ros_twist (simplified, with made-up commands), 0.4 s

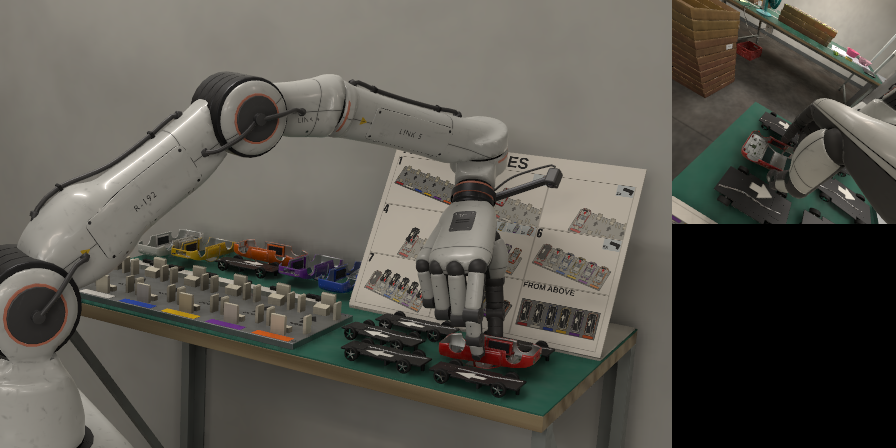R 683 -106 31, 12 -17 -98, -83 -55 0, 37, tips 22 26 176, 22 107 178, 9 61 106, -14 57 94, -31 55 85. Base. Camera -260 -1224 497, 51 83 -21, 86 -51 5

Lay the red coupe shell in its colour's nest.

twist: {linear: {x: 0.000, y: 0.000, z: 0.000}, angular: {x: 0.00, y: 0.00, z: 0.00}}
gripper: {position: 0.030}
thumb: {thumb_x: -0.001, thumb_y: 0.015, thumb_z: -0.001}
index: {index_x: 0.001, index_y: -0.018, index_z: -0.001}
middle: {middle_x: 0.000, middle_y: 0.000, middle_z: 0.000}
ring: {ring_x: 0.000, ring_y: -0.001, ring_z: -0.002}
little: {little_x: 0.000, little_y: 0.000, little_z: 0.000}
cmd_vel: {linear: {x: 0.000, y: 0.000}, angular: {z: 0.000}}
